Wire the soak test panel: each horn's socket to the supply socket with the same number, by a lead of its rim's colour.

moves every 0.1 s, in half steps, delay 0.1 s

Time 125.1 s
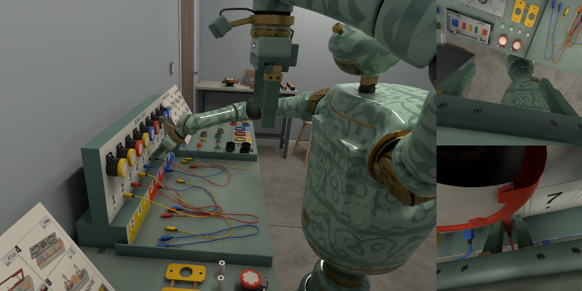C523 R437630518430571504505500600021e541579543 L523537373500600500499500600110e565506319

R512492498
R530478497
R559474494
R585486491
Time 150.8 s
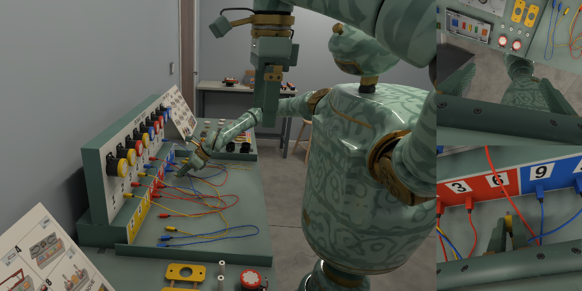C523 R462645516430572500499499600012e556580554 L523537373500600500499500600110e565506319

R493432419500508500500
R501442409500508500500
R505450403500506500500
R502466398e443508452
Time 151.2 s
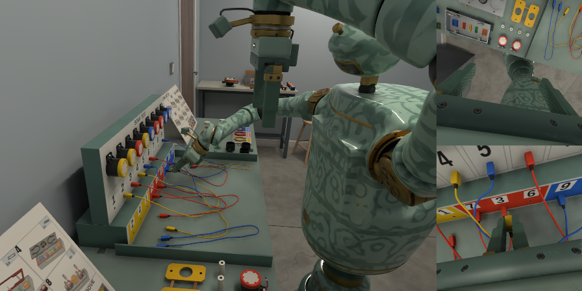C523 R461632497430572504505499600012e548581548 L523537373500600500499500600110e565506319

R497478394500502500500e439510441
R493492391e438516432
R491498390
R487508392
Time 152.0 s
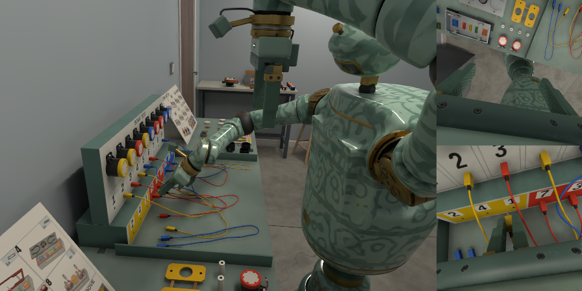C523 R455639458431572505506499600012e528590518 L523537372500600500499500600110e565506319

R472550447
R482526444
R491508448
R496498468
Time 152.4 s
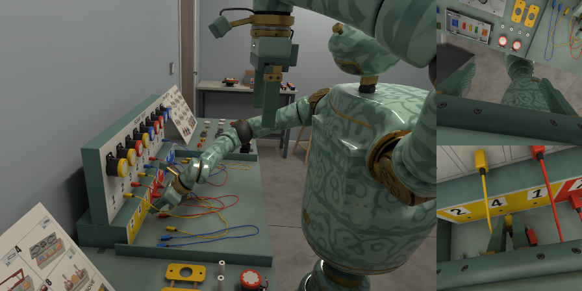C523 R450645445430572505506499600012e525593506 L523537372500600500499500600110e565506319

hold
hold
hold
R498512501
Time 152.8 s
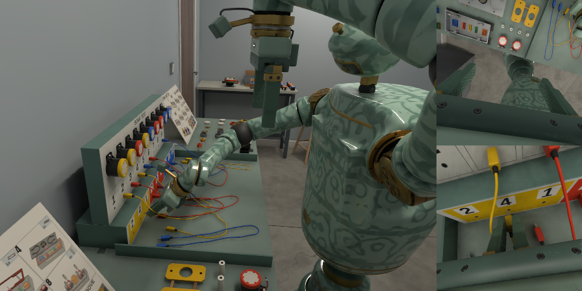C523 R450645445430572504505499600012e525593505 L523537373500600500499500600110e565506319

R497524502
R497528502501500502500
R494522501
R494514501
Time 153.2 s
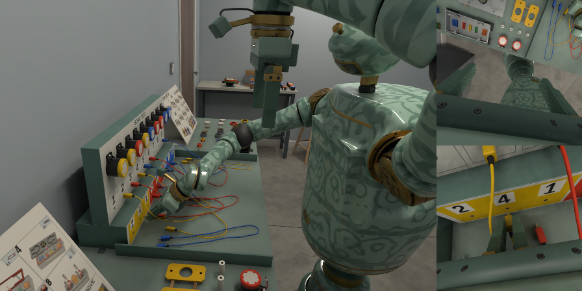C523 R449651445430571505506499600012e526595503 L523537373500600500499500600110e565506319

R491506500
R488502500
R484498500
R482496501e493488492
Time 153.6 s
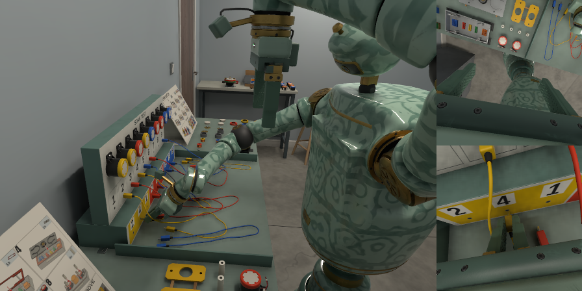C523 R447651445430571505505499600012e525595501 L523537373500600500499500600110e565506319

R480496502
R476498502
R474498503
hold
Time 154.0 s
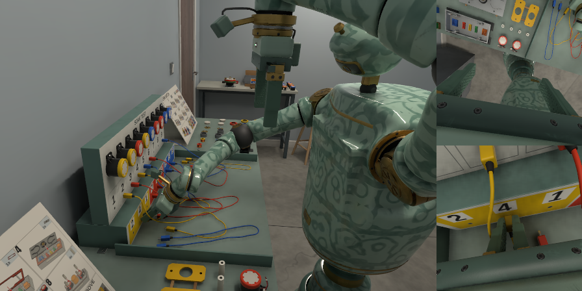C523 R445651446431572505505499600012e524594500 L523537373500600500499500600110e565506319

hold
R494498501
R503498501
R504498500
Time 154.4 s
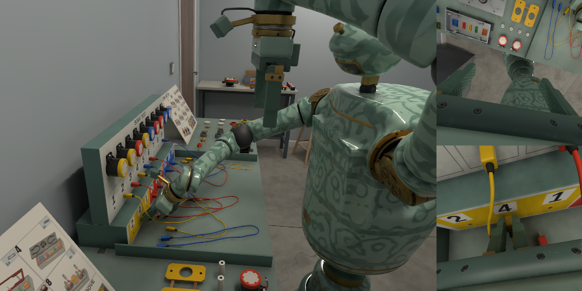C523 R445651446430571505506499600012e525594500 L522537372500600500499500600110e565506319

hold
R503498501
hold
R503498501498500501510
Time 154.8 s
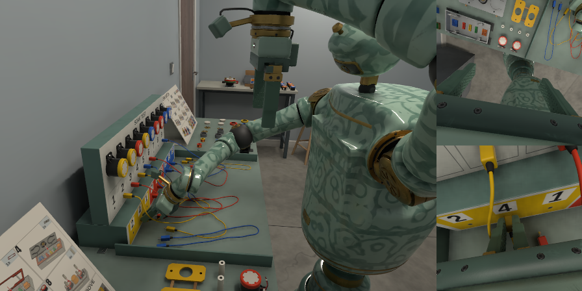C523 R445651446430571505505499600015e525594501 L523537372500600500499500600110e565506319

R503498501498500501509
R506494499500500500500
R520476498
R537456500
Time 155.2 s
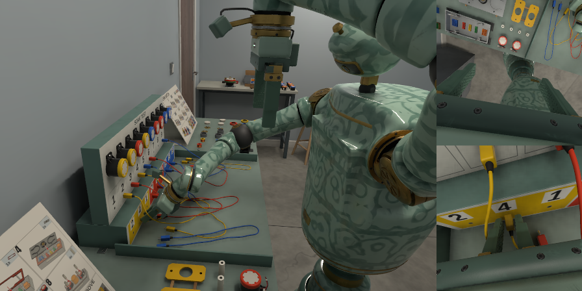C523 R447649445430571504505499600021e525594502 L523537373500600500499500600110e565506319

R561442511500498500500e506486552
R582444523500496500500e513486568
R592466540500492500500e527494584
R592494553502490499500e539502588
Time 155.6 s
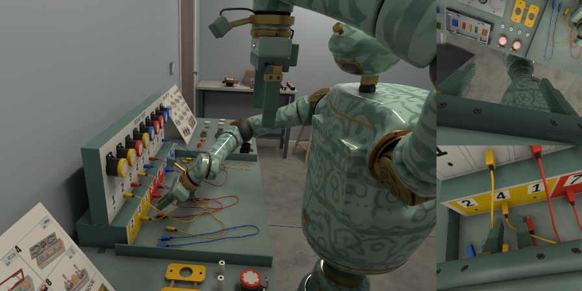C523 R462639450429571502502500600021e528592516 L523537372500600501499499600110e565506319

R576510553502490499500
R557512544501492497500
R529508523
R511504507
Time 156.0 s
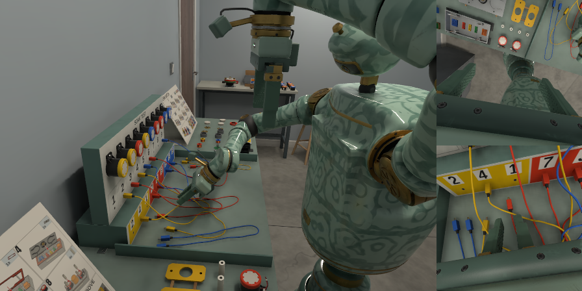C523 R473641459430572498497499600021e535593528 L523537373500600500499500600110e565506319

hold
hold
R481504499
R458512499499502503500
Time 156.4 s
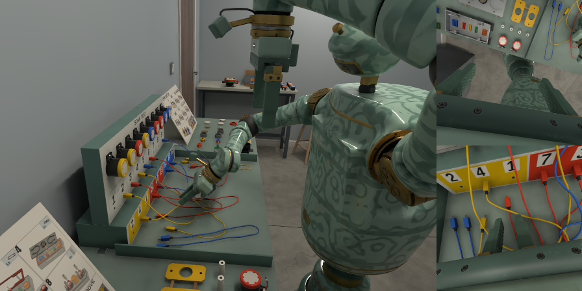C523 R472641458430572498497499600021e535593528 L523537373500600500499500600110e565506319

R434522496
R422530496500502500500e477498463
R434532496
R455536498
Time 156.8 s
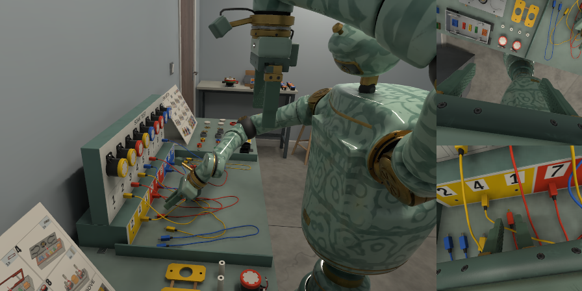C523 R458647458430571500498499600021e531593521 L523537373500600500499500600110e565506319

R479534500
R496532500
R504530500
R504526500
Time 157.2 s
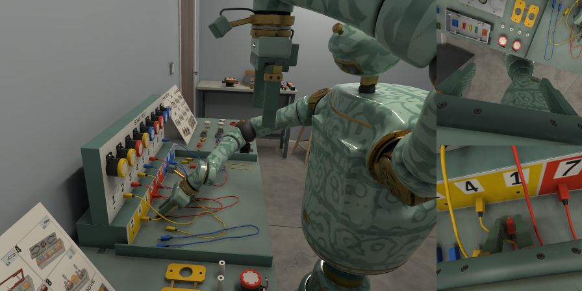C523 R456654457430571499498499600021e531596518 L523537373500600500499500600110e565506319

R503514501
hold
hold
R500500500500500500479
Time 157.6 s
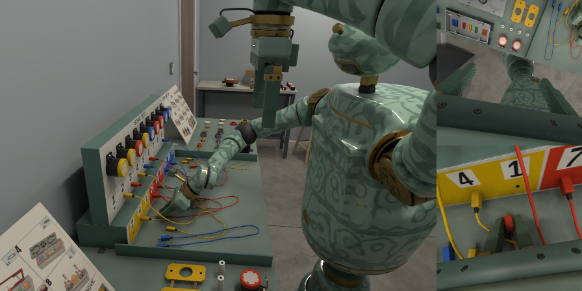C523 R456656457430571499498499600021e531597518 L523537373500600500499500600110e565506319

hold
hold
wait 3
R503476501
R504452502500502500500e494476513
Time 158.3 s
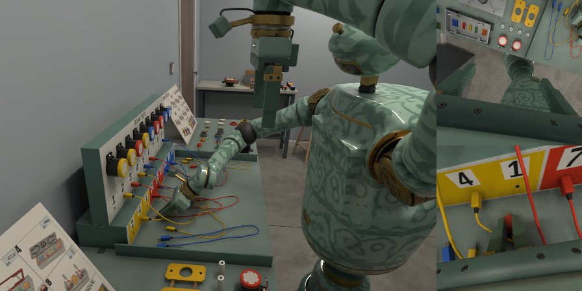C523 R456656457430571499498499600012e531597518 L523537373500600500499500600110e565506319

R507424512500506500500e492466523
R514410524500508500500e498462533
R523412549500508500500e511462551
R529424571500508500500e524462567
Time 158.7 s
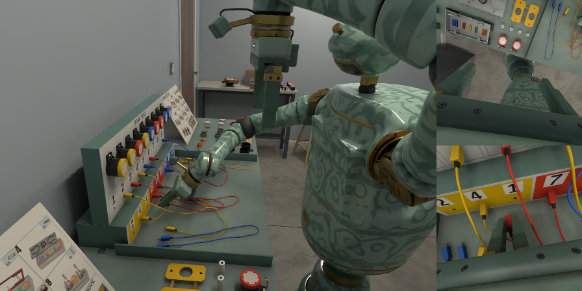C523 R458640461430571502502500600012e531589525 L523537372500600500499500600110e565506319

R526442591e537464578
R517460603500504500500e547466579
R506478612e554470575
R500492613e556474567
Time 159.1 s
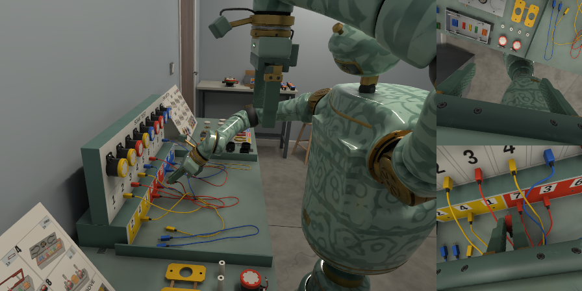C523 R462630483430571504506500600012e540582541 L523537373500600501499499600110e565506319

R498498614e557472560
R497498612e557474553
R496498610
R495498613
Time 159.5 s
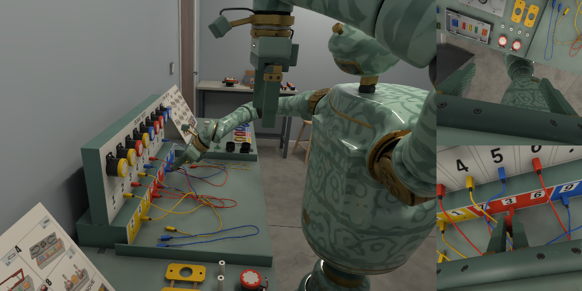C523 R461629503430571504506500600012e552577553 L523537373500600500499500600110e565506319

R485498612
R471498606
R447498590
R430496572
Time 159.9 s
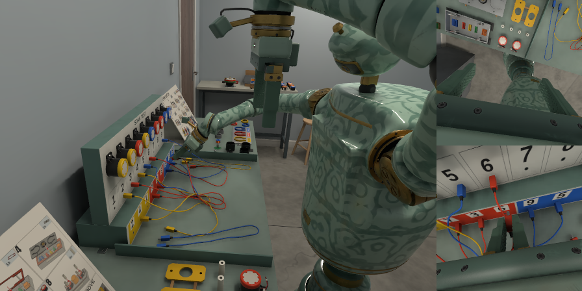C523 R457630526430572504506500600012e557574556 L523537373500600500499500600110e565506319

R428496548
R441498526
R468498509
R488498500
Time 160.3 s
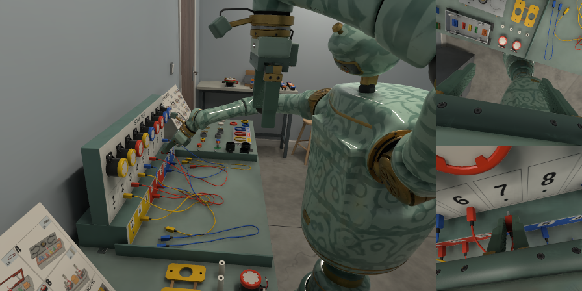C523 R443630535430572504506500600012e550575552 L523537373500600500499500600110e565506319

hold
hold
hold
hold
R502500499
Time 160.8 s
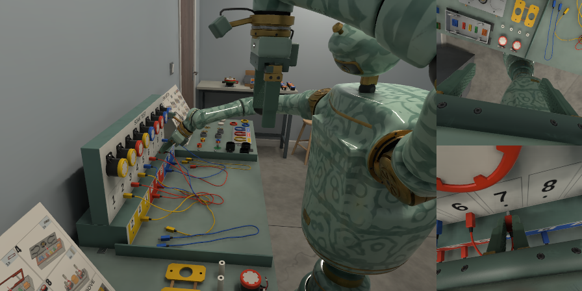C523 R443629535430571504506500600012e550575551 L523537373500600500499500600110e565506319

hold
R502500499
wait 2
R493500499501500502500
R483502498
R478502498
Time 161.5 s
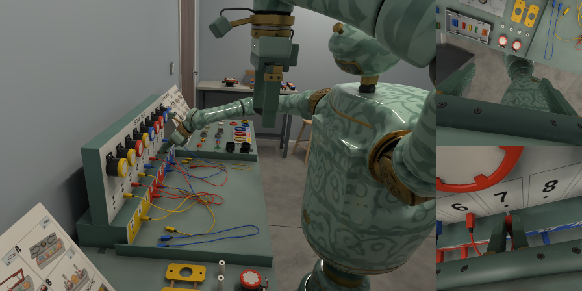C523 R441630535430571504505499600012e549576550 L523537373500600500499500600110e565506319

R480498502e482492489
R480498502e481494488
R480496502
R478498501
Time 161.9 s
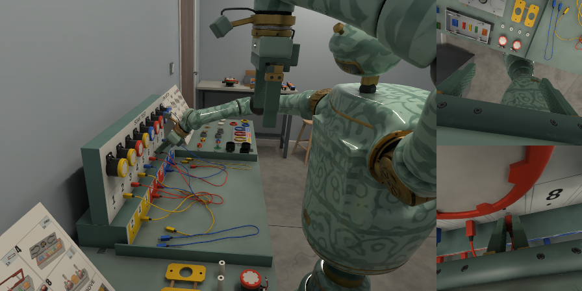C523 R438630535430572505506499600012e546575548 L524537373500600500499500600110e565506319

R473498501
hold
R485498502
R494498501
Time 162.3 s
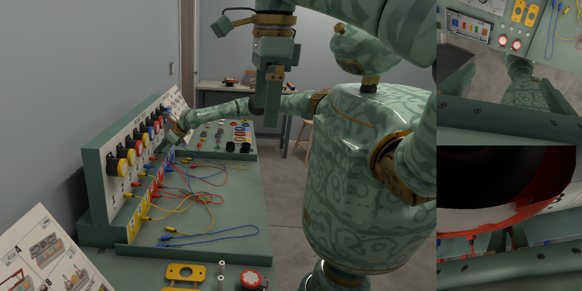C523 R437630535431572504506499600012e544575547 L524537373500600500499500600110e565506319

R504498500
hold
R503498498
hold
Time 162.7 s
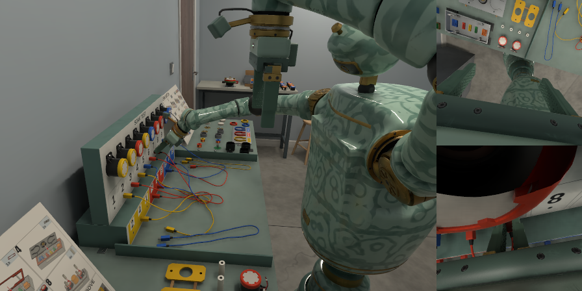C523 R437630535430571505506499600012e545575548 L523537373500600500499500600110e565506319

hold
R503498498500500500510
hold
hold
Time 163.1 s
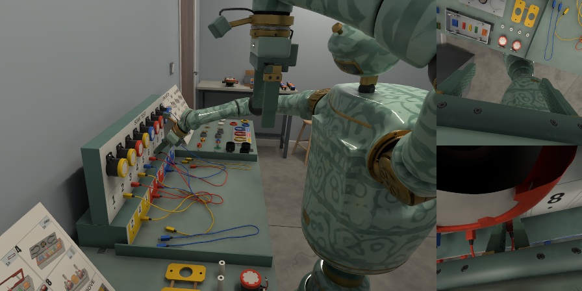C523 R437630535430571505506499600022e545575548 L523537373500600500499500600110e565506319

hold
R503498501
R513488499
R531476498
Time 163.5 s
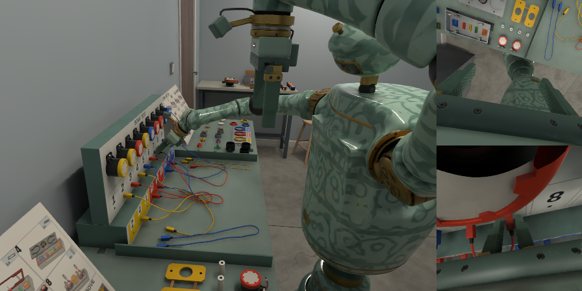C523 R439628535430571505506499600022e547575549 L523537373500600500499500600110e565506319

R555476496
R575486494
R584498494
R582504495
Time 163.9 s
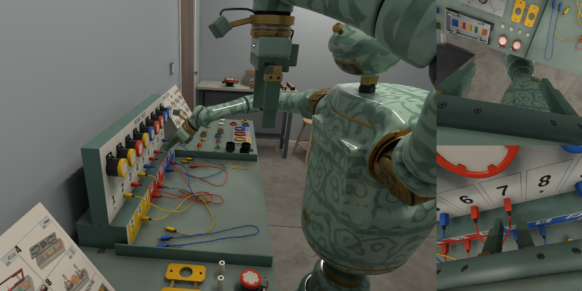C523 R452626534430571505506499600022e558572557 L523537373500600500499500600110e565506319

R564504496
R548504496
R526502497
hold
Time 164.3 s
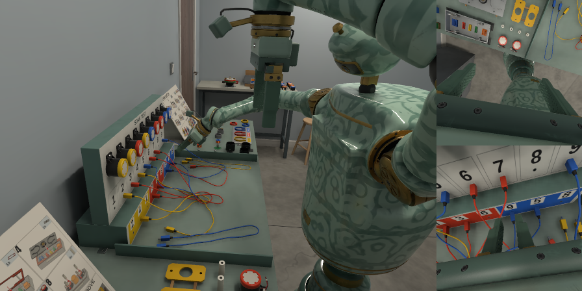C523 R462626533430571505506499600022e566571561 L523537373500600500499500600110e565506319

hold
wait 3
R501498502
hold
hold
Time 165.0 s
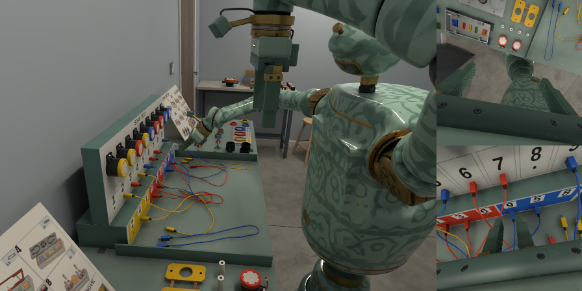C523 R462626534430571505506499600022e566571561 L523537373500600500499500600110e565506319

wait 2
R498498497500498500500
R495496491502496499500
R493494483503494501500
R490492478503490501500e493514495
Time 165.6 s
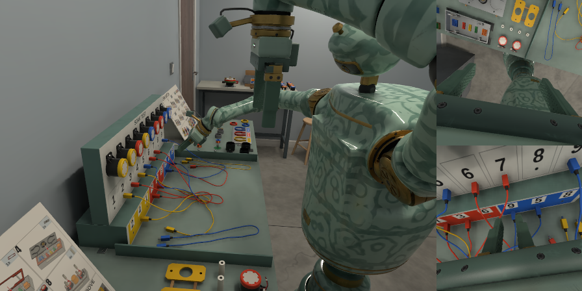C523 R461626531429571503502498600022e565571560 L523537373500600500499500600110e565506319

R488492470503488501500e491526492
R487492468502486499500e490530490
R487492468503484501500e491532489
R487492468501484502500e493538488
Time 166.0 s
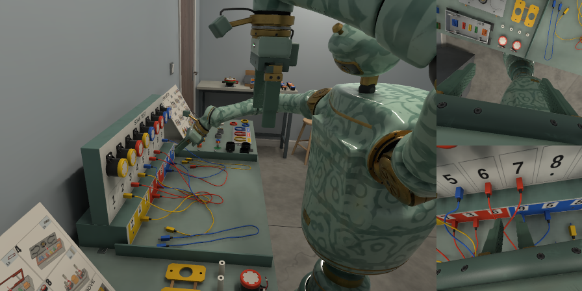C523 R458624525430571497492496600022e563577558 L523537373500600500499500600110e565506319

R490492471500484500500e497544486
R493494476500484500500e500550484
R499498487498484501500e507554484
R505504497498486501500e513556483
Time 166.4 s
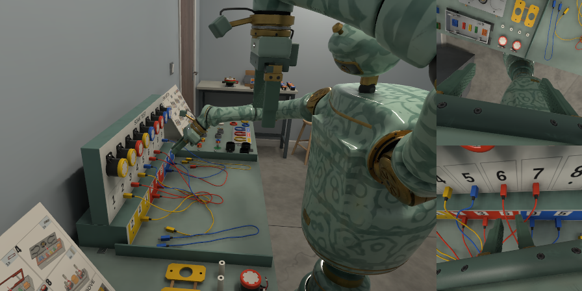C523 R457624521431571489482497598022e562587555 L523537373500600500499500600110e565506319

R510508510497488502500e520558482
R516512523497490502500e527558482
R523516537496492500500e534558483
R531520551e540554482
